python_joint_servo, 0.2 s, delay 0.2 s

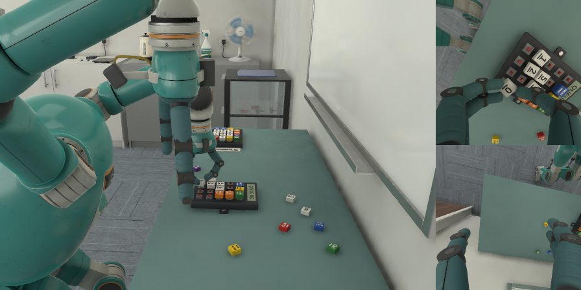R joints 69 143 -24 77 -49 116 79, 312 -540 317, 0 1 -100, 0 100 1, 126, tips 0 -75 146, 12 74 147, -12 74 147. L joints 147 35 -87 101 -68 81 112, 407 -78 63, 1 0 -100, 96 29 1, 18, tips 0 20 130, 12 -15 131, -12 -15 131. Torso joints 272. Base. Camera 273 -996 512, 18 92 -35, 98 -19 0
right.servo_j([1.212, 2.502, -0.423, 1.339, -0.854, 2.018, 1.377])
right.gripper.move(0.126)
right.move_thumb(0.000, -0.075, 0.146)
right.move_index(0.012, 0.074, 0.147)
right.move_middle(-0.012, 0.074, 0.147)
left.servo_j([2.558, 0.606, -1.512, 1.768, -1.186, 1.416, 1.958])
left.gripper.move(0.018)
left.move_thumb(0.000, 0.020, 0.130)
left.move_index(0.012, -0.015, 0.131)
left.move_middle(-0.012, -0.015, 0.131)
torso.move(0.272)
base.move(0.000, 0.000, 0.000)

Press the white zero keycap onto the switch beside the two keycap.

right.servo_j([1.211, 2.502, -0.423, 1.339, -0.855, 2.017, 1.377])
left.servo_j([2.545, 0.734, -1.550, 1.875, -1.194, 1.387, 2.152])
left.gripper.move(0.003)
left.move_thumb(0.000, 0.015, 0.127)
left.move_index(0.012, -0.010, 0.129)
left.move_middle(-0.012, -0.011, 0.129)
